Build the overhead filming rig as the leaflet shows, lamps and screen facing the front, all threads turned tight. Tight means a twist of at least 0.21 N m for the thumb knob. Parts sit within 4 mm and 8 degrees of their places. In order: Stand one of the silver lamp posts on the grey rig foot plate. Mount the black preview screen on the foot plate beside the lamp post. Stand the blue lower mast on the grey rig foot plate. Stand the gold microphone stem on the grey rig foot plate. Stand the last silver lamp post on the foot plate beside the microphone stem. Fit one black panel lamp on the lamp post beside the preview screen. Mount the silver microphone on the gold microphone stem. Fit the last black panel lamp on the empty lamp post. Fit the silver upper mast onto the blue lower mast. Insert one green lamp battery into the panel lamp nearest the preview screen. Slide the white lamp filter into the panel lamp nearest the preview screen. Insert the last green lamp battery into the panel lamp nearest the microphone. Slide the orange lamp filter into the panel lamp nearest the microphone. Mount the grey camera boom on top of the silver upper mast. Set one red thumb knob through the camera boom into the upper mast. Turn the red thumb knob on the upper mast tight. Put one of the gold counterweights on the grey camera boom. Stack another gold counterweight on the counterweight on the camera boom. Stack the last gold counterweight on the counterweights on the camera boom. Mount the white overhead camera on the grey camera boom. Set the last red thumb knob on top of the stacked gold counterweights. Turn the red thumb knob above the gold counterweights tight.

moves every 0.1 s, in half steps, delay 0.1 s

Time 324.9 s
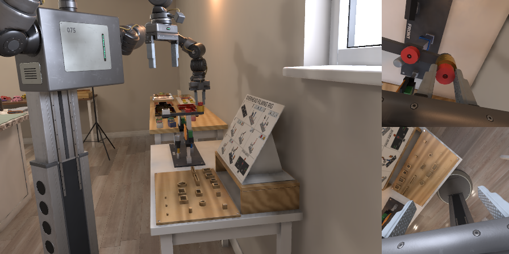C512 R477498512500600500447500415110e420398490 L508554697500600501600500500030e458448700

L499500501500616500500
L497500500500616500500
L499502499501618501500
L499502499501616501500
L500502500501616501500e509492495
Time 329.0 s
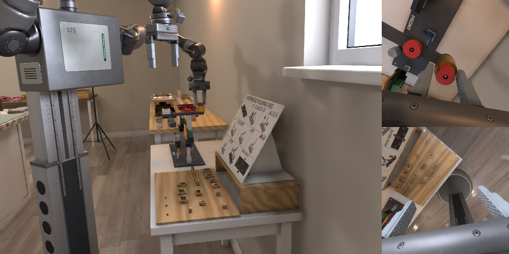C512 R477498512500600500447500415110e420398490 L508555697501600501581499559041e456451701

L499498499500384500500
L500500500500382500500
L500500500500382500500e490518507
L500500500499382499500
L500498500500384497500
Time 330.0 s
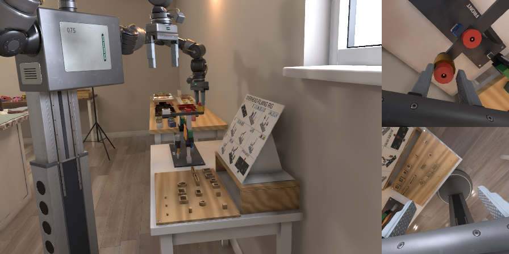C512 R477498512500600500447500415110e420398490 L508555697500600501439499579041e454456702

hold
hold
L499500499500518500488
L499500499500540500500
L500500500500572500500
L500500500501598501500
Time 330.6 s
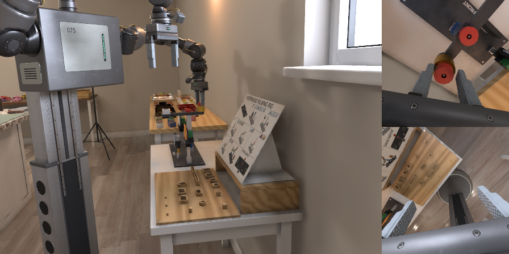C512 R477498512500600500447500415110e420398490 L508555697501600501459499591032e454455702

L499500501501614501495e507490496
L497500500501618501500
L497500500501618501500
L497500500503616503500
L499500501503618503500e507492496
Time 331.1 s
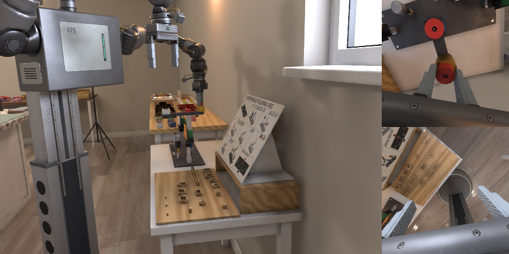C512 R477498512500600500447500415110e420398490 L508555697501600501552499585031e456451701

L500500500501618501500
L500500500501618501500
L500500500501618501500
L497500500500616503500
L497500500500618503500
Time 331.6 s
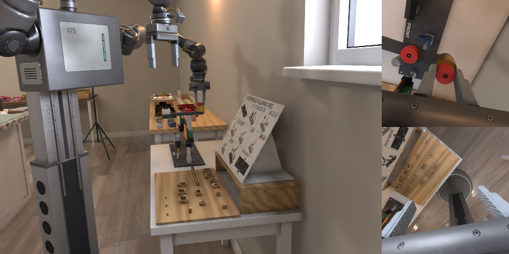C512 R477498512500600500447500415110e420398490 L508555697501600501600499504031e458448699

L497500500501616501500e509490495
L497500500501618501500
L497500500503618503500
L499500501503618503500
L499500501503618503500
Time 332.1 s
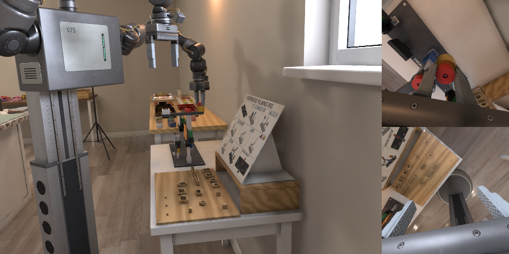C512 R477498512500600500447500415110e420398490 L508555697501600501558500419031e460445698

L499500501503618503500e510490493
L497500500503618503500
L497500500503618503500
L499500501501618501500
L499500501501618501500
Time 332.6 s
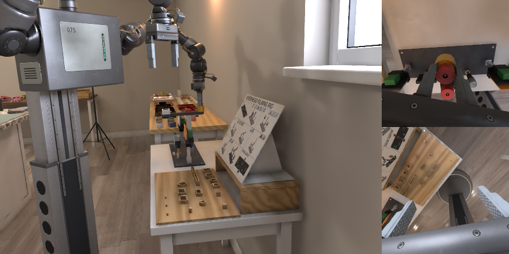C512 R477498512500600500447500415110e420398490 L508555697501600501465501406031e462441696

L499500501501618501500
L499500501501616501500e512492492
L499500501501616501500
L499502499501610501500
L497500500501576501500
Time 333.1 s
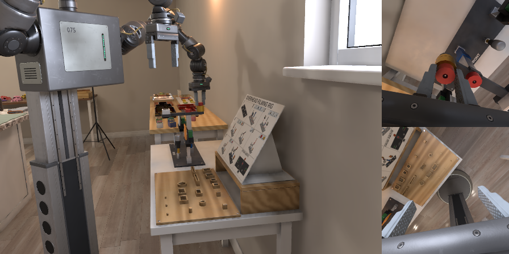C512 R477498512500600500447500415110e420398490 L508555697501600501403501476031e465438693

hold
hold
hold
L499500501500482503510
L500500500499460501509
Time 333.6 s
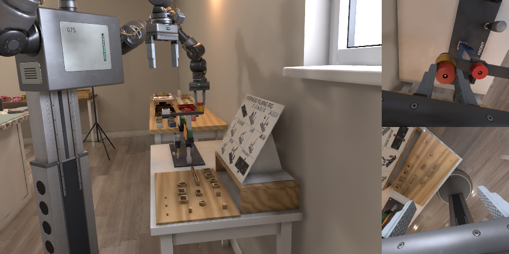C512 R477498512500600500447500415110e420398490 L508555697501600501401501488031e466438693

L499500499500426500500
L499500499499398499500
L499500499499384499500
L500500500499380499500e487520512
L500500500499380499500
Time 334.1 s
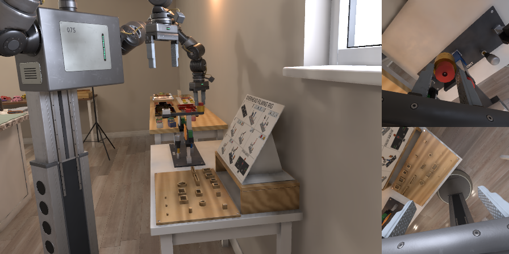C512 R477498512500600500447500415110e420398490 L508555697501600501440501420040e463440695

L501500499499378499500
L500498500499380499500
L499500499499378499500
L499498499499378499500e486518511
L499500499499380499500
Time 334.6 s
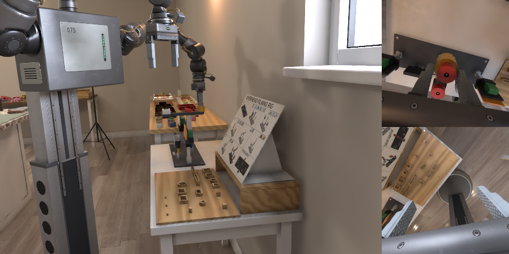C512 R477498512500600500447500415110e420398490 L508555697501600501537500407040e460444697

L500500500499380499500
L500500500499380499500
L500500500499378499500
L500498500499378499500
L500498500499380499500e488518508
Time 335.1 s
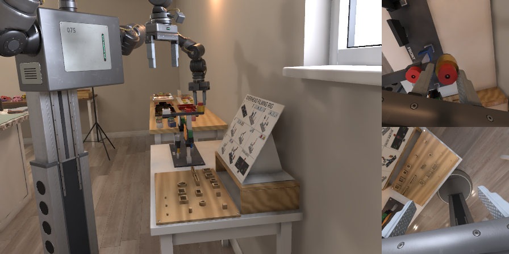C512 R477498512500600500447500415110e420398490 L508555697502600501598498482040e458447699

L500500500499380499500
L500500500499380499500
L500500500499378499500
L499500499499380499500
L499500499499380499500
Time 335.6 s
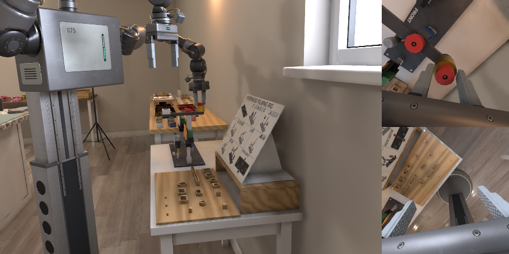C512 R477498512500600500447500415110e420398490 L508555697502600502568497574040e456451701

L500498500499380499500e494516506
L500498500497380497500
L500500500497378497500
L500500500499380499500
L499500499499380499500e496520504
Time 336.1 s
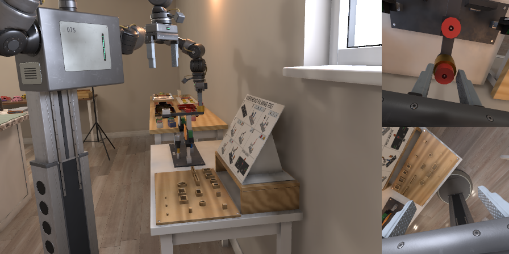C512 R477498512500600500447500415110e420398490 L508555698501600502473498596040e454454702

L499500499499388499500
L499500499499422499500
hold
L500498500
hold
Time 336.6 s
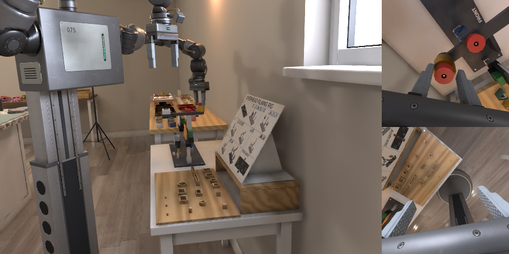C512 R477498512500600500447500415110e420398490 L508555697501600502428499569040e454457702

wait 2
L500500500500518500488
L500500500501540501500
L499500499501576501500
L497500500501602504500
L497500500501618504500e507490496
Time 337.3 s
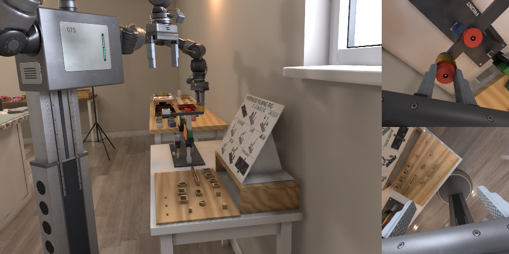C512 R477498512500600500447500415110e420398490 L508555697501600502455499589030e455455702

L499500499501622504500
L499500499501624501500
L499500501501624501500
L499500501503624503500
L499500501503624503500e507490496
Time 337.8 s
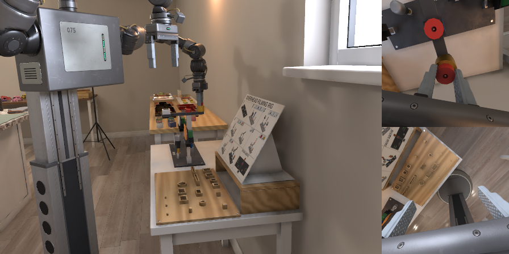C512 R477498512500600500447500415110e420398490 L508555697501600502553498585030e456451701

L499500499503622503500
L499500499501622501500
L499500499503624503500
L500500500503624503500
L500500500503624503500e510490493
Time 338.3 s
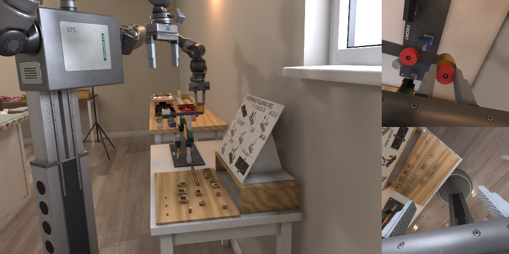C512 R477498512500600500447500415110e420398490 L508555697501600503600499499030e458448699

L499500499500624503500
L499500499500624503500
L497500500501622501500
L497500500503622503500
L497500500503624503500e510490493
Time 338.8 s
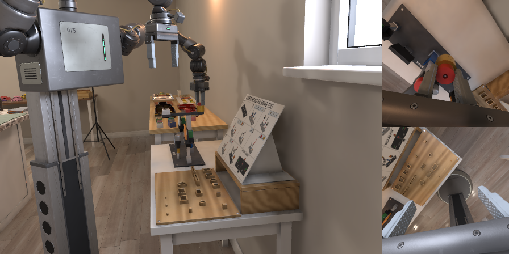C512 R477498512500600500447500415110e420398490 L508555697502600502550501414030e460444698

L500500500503624503500
L500500500501622501500
L499500501503622503500
L499500501503616503500
L500500500501578501500
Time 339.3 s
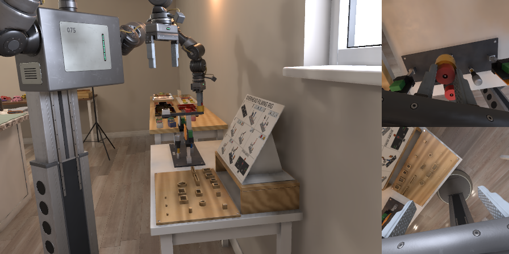C512 R477498512500600500447500415110e420398490 L508555697502600502452502412030e463441695

L499500499500534500500
L500500500500506500500
hold
hold
hold
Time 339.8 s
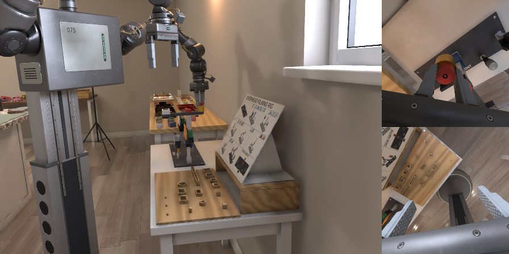C512 R477498512500600500447500415110e420398490 L508555697501600502433502426030e463440695

L499500499500506500490
L499500499500514500490
L497500500501524501490e499502501
L499500501501532501500
L499502501503538500500
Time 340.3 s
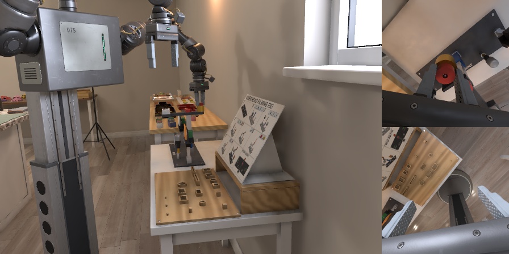C512 R477498512500600500447500415110e420398490 L508555697501600501425502434031e463440695

L500500500503538500500
L500500500503530500500
L501500501500520500500
L500500500500514500500
L500500500501514499490
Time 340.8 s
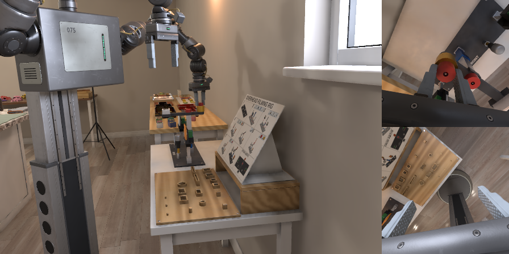C512 R477498512500600500447500415110e420398490 L508555697501600502411501454029e464440694

L499500499501514499500
L499500499501516499500
L499498499500496500500
hold
hold
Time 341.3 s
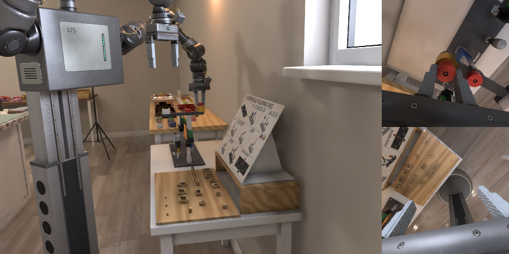C512 R477498512500600500447500415110e420398490 L508555697501600502409502458029e464439694

hold
hold
L499500499499508501500
L499500499499516501500
L499500499500516500500
L499500499500508500500
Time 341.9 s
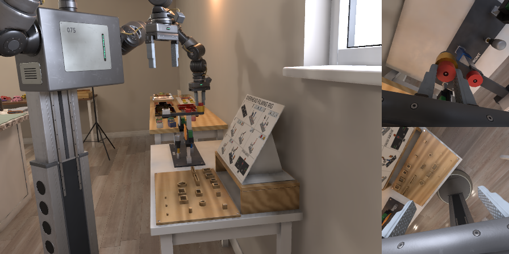C512 R477498512500600500447500415110e420398490 L508555697501600501407502462029e464439694

hold
hold
L499500501500496500500
L498500504500492500500
L498500504500490500500
hold
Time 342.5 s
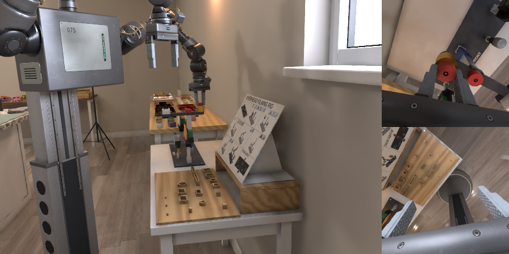C512 R477498512500600500447500415110e420398490 L508555698501600501408501461029e464439694

hold
L500498500500500500500
hold
hold
L500498500500500500531
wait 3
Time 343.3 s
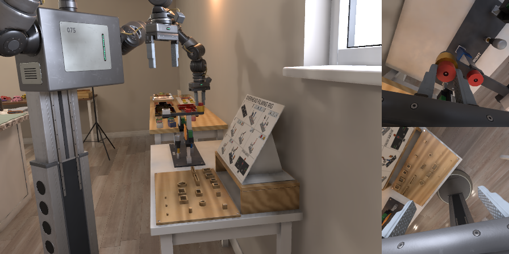C512 R477498512500600500447500415110e420398490 L508555698501600501409501459043e464439694

hold
hold
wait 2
L499486499
L499464499
L494434500
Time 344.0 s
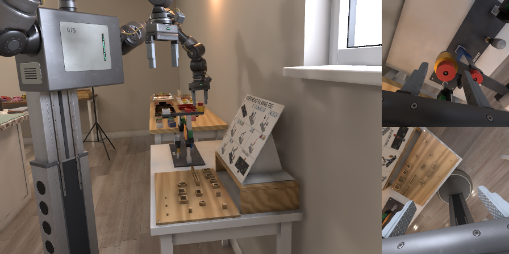C512 R477498512500600500447500415110e420398490 L508553698501600501409501459060e463437694

L487410498
L480398497
L477400497e452434485
L483414497
L489436497
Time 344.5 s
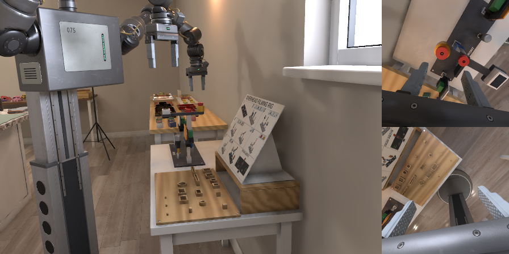C512 R477498512500600500447500415110e420398490 L504530697501600502409502459060e453422690

L493462498
L497482500
L500496500
hold
hold
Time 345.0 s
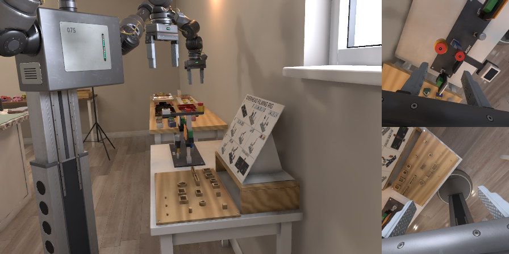C512 R477498512500600500447500415110e420398490 L503525697501600501409501459060e451418689

hold
hold
hold
hold
hold
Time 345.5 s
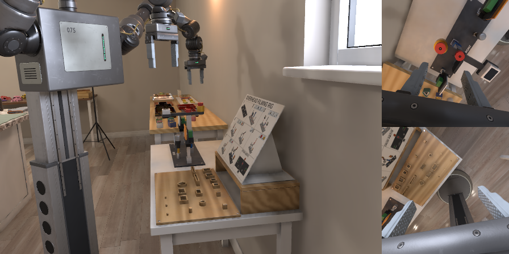C512 R477498512500600500447500415110e420398490 L503525697501600502409501459060e451418689

hold
